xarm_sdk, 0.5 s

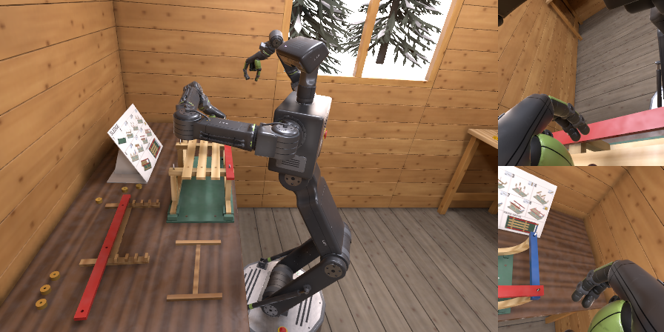R 360 -403 478, 0 0 -100, 98 -18 0, 34, tips 15 22 125, 24 71 126, 6 72 126, -10 40 66, -22 39 60. L 400 -71 287, 1 -1 -100, 68 73 0, 36, tips 15 -22 125, 23 -73 126, 7 -72 126, -10 -40 66, -21 -39 59. Base. Camera -120 1097 831, 26 -84 -48, -94 -33 7
right.set_servo_cartesian([360.2, -402.8, 478.4, -180.0, 0.0, 79.9])
right.set_gripper_position(302)
right.move_thumb(15.2, 22.2, 124.7)
right.move_index(24.1, 71.1, 125.9)
right.move_middle(6.0, 71.6, 125.5)
right.move_ring(-9.9, 40.0, 65.9)
right.move_little(-21.5, 38.8, 59.8)
left.set_servo_cartesian([400.3, -70.6, 287.5, 180.0, 0.8, 137.3])
left.set_gripper_position(315)
left.move_thumb(14.9, -21.9, 124.8)
left.move_index(23.5, -72.6, 125.7)
left.move_middle(6.6, -72.5, 125.7)
left.move_ring(-9.9, -39.8, 65.6)
left.move_little(-21.2, -39.2, 59.4)
base.move(0.0, 0.0, 0.0)

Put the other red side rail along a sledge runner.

right.set_servo_cartesian([359.5, -403.4, 478.7, -180.0, 0.0, 79.8])
right.set_gripper_position(306)
right.move_thumb(15.2, 22.0, 124.7)
right.move_index(24.1, 71.5, 125.9)
right.move_middle(5.9, 71.3, 125.6)
right.move_ring(-9.9, 39.9, 65.9)
right.move_little(-21.1, 38.7, 59.3)
left.set_servo_cartesian([441.1, 50.8, 280.3, 180.1, 0.7, 173.8])
left.set_gripper_position(317)
left.move_thumb(15.1, -22.5, 124.5)
left.move_index(23.4, -72.7, 125.7)
left.move_ring(-10.0, -39.8, 65.2)
left.move_little(-20.9, -39.3, 59.4)
base.move(0.0, -0.1, 0.0)
